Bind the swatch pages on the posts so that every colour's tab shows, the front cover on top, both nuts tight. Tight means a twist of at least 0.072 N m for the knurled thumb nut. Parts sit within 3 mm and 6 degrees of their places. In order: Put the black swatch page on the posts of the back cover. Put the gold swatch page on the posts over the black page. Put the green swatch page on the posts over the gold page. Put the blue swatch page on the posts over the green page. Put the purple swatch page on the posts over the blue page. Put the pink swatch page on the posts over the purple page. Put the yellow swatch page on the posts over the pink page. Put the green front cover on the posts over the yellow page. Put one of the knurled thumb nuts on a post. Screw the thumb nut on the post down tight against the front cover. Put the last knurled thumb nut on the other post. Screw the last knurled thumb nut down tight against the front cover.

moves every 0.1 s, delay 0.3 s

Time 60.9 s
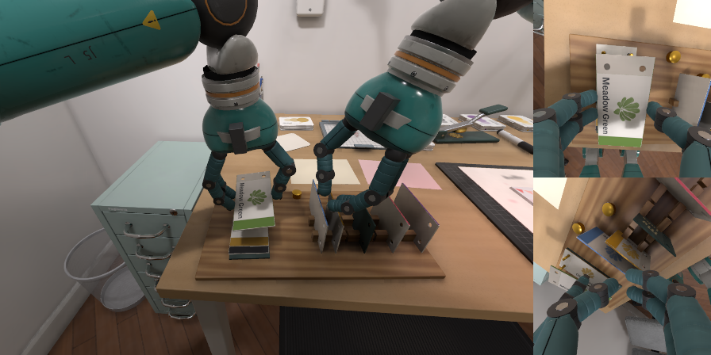C535 R521544305469595505568526431008t500487646i512512646m488512647e608493270 L494552316507600507600493506055t500536646i512465647m488465647e424507275 E499535

R496504500501467485500 L500500500
R497506501500477489500
R499504501500489495500
hold
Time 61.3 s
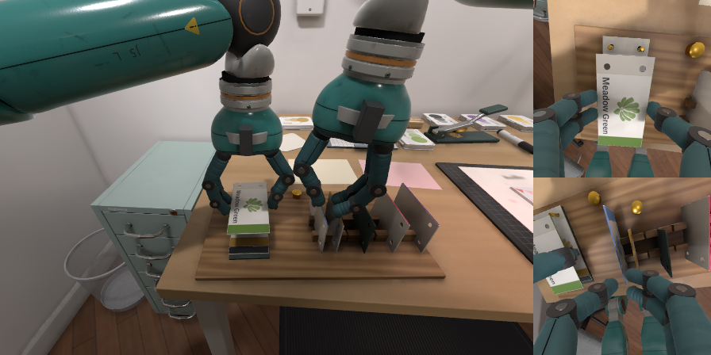C535 R519544304495600500599505491008t500487646i512512646m488512647e594486281 L493554315498600499600502505055t500536646i512465647m488465647e430505278 E499535

R500500500500500500500
hold
R500502500 L499501502
R500508500 L499504508
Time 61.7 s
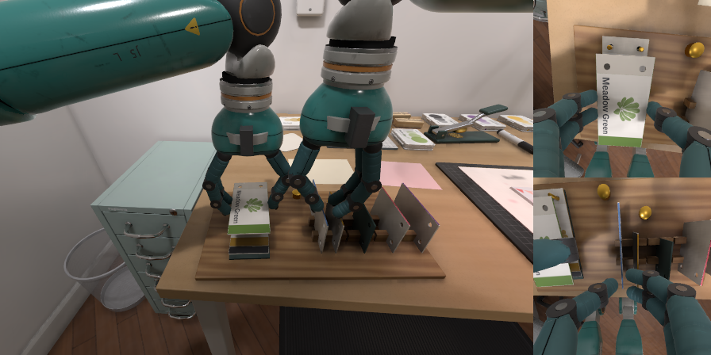C535 R519545304500600500600500501008t500487646i512512646m488512647e592486283 L493554315498600499600502505055t500536646i512465647m488465647e430505278 E499535

R501514500t500505500i500495500m500495500 L499506512
R500515500 L500507510
R500512500t500505500m500495500 L500506506
R500507500t500505500i500495500m500494500 L500504503
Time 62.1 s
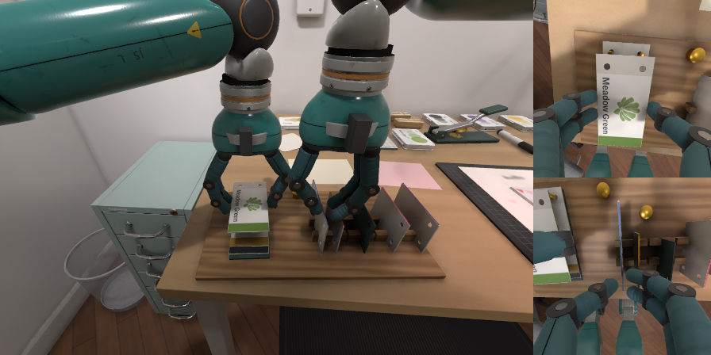C535 R519548304500600500600500501008t500487646i512512646m488512647e591486283 L493555317498600499600502505055t500536646i512465647m488465647e430505278 E499535

Rt500503499i500499500m500499500 L500503501
Rt500505497i500498499m500498498 L501504500
L500505500
L500503500
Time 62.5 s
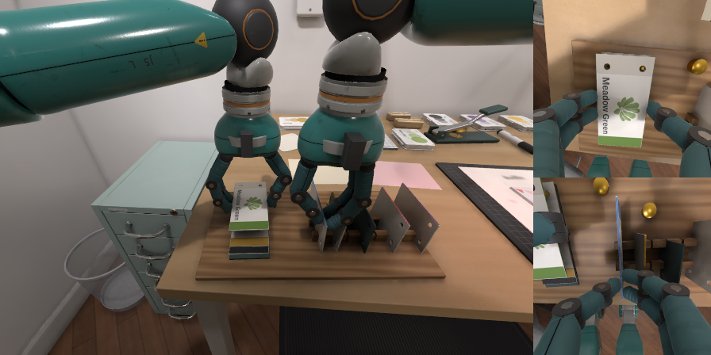C535 R519551304500600500600500501000t500491646i512507647m488507647e591489282 L492557320498600499600502505055t500536646i512465647m488465647e432504279 E499535

Rt500504498i500499499
hold
hold
R501490499
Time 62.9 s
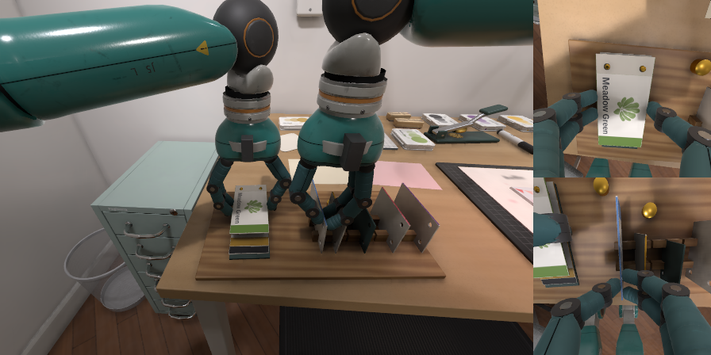C535 R519552304500600500600500501000t500491645i512507646m488507646e591489282 L493559320498600499600502505055t500536646i512465647m488465647e432505278 E499535

R502478500502502503500 L500501501500500499500
R505472504509510513500 L500502501
R509474507514520522500 L500504499
R511478511511528526500 L501506499
R510482515504533527500 L501508500t500496499i500503499m500503499e504505497
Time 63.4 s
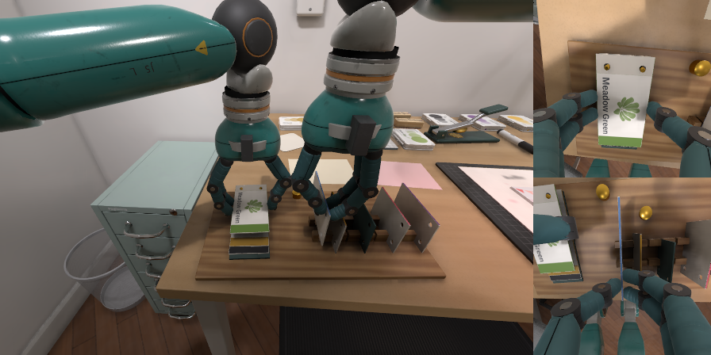C535 R519545304496600503600504498000t500492645i512508646m488507646e593487282 L493559320499600499600501505055t500536646i512465647m488465647e432505278 E499535

R507487517497535527500 L500507500t500499500i500501500m500501500
R504490516492535526500 Lt500501500i500499500m500499500
R502493516488534526500 L500500500t500502500i500498500m500498500
R500494517485533525500 L500497500t500504500i500496500m500496500
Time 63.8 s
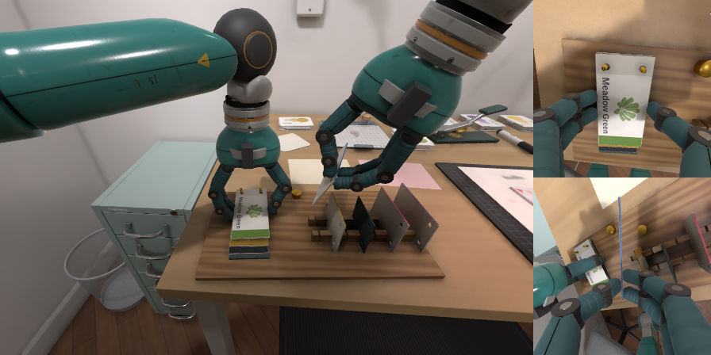C535 R523536311465591524581542460000t500492645i512508646m488507646e611488270 L493562320499600499600501505055t500536646i512465647m488465647e432506278 E499535

R498495517482532525500 L500489500t500504500i500496500m500496500
R495496517479531524500 L500482501501501498500
R494498517477530523500 L501480505505503491500
R492499518475530523500 L503480508510505483500
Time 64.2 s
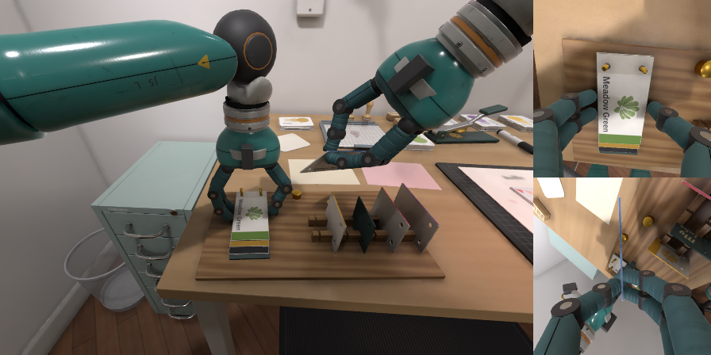C535 R523533319444577530523550417000t500492645i512508646m488507646e617497259 L493560320499600499600501505062t500540646i512461647m488461647e432506278 E499535

R491501519474529522500i500497499m500499500 L505484511513506478500
R490503520473528521500 L506487514515506477500
R490505522472528520500 L507489515515506478500
R490507524471528519500 L507490516516506478500e479519477
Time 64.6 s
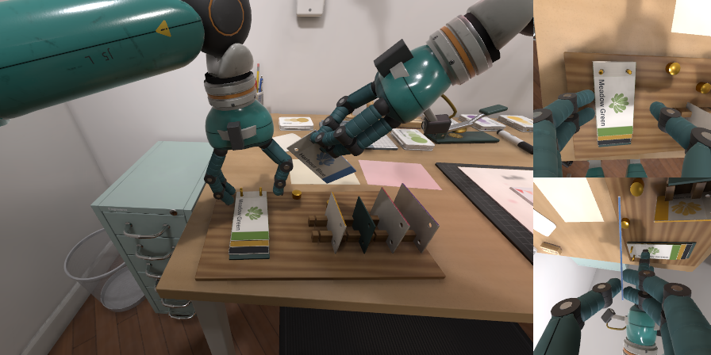C535 R520532326434568531476520405000t500492645i512508646m488507646e614503257 L494553322516598509599484498064t500541646i512460647m488460647e425506276 E499535

R490510526470527518500e479511510 L507491516516505478500
R491512527471525517500 L507491516516505478500
R494511525477521513500 L507490515516504480500
R496510519483516508500 L505492513514503483500
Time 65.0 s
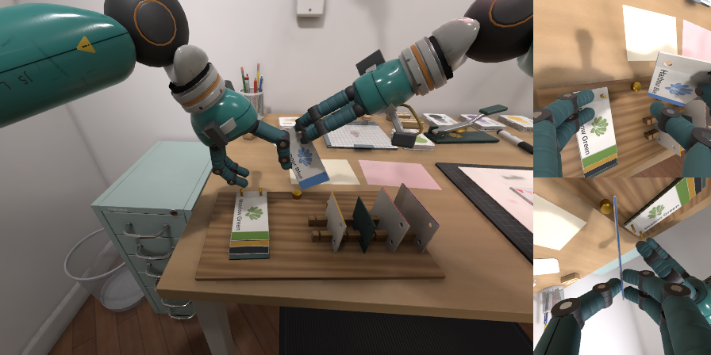C535 R516534335427561532441469425000t500492645i512508646m488508646e606511259 L498548329549583527587455482065t500541646i512460647m488460647e414512268 E499535

R499506511491508504500 L503495507508502490500
L501499502503500496500
L501500500501500499500
hold
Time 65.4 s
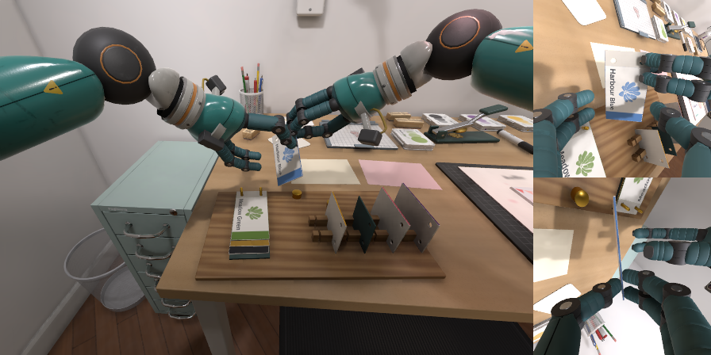C535 R513538345426559533433439458000t500492645i512507646m488508646e598513263 L501543336570560539572439466065t500541646i512460647m488460647e409519259 E499535

hold
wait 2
L506506504500499500500
L512511508500498499500
R500500500 L513511508
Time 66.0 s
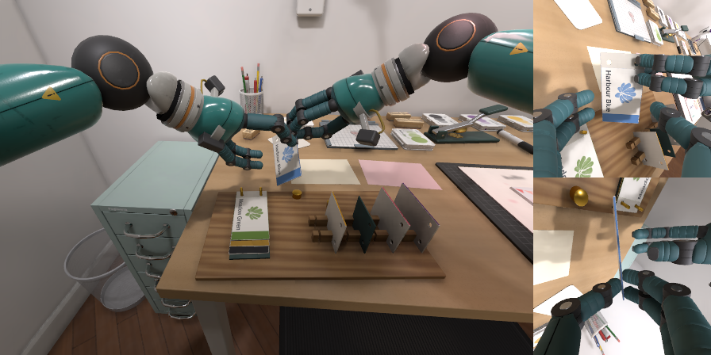C535 R513539345426559533433438459000t500492645i512507646m488508646e597514263 L501543336571558539570438465065t500541646i512460647m488460647e409520258 E499535

Ri500498500m500497499 L510508506
L507505504
L503503502t500496500i500504500m500504500
L501502501t500495500i500505500m500505500
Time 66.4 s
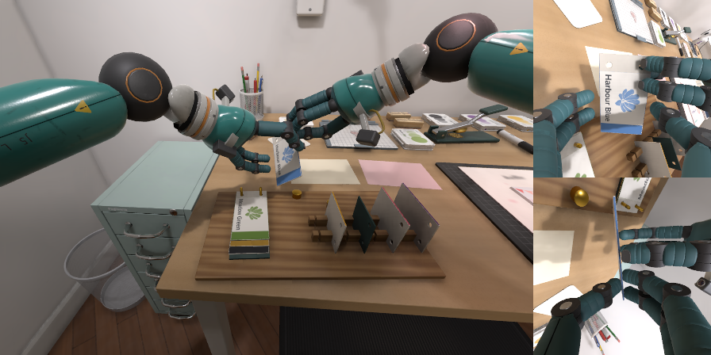C535 R513539345426559533433438459000t500492645i512507646m488508646e597514263 L505547339571558540570438466065t500541646i512460647m488460647e413521259 E499535

L501501500t500495500i500505500
L501500500t500495500i500505500m500505500
Lt500499500i500505500m500505500
Lt500498500i500501500m500501500
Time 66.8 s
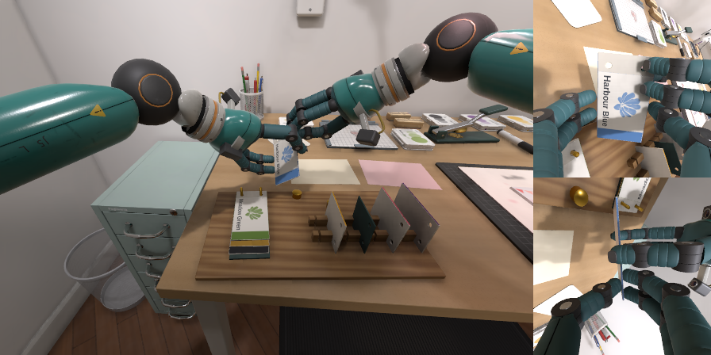C535 R513539345426559533433438459000t500492645i512508647m488508646e597513263 L507548340571558541570438466058t500538646i512463647m488463647e415521260 E499535

Lt500495499i500503499m500503499
Rt500503499i500498499m500498499
Rt500501500i500499500m500499500 Lt500494499i500504499m500504499
Rt500499500i500501500m500501500
